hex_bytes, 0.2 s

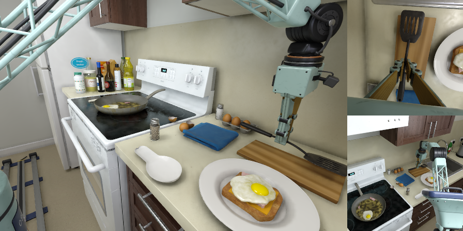R 383 254 508, 10 99 8, -77 12 -62, 7. Base. Camera 1259, 2 35 94, 100 -4 0

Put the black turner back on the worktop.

8BD5FC8BE7F38687F4FFF800800800
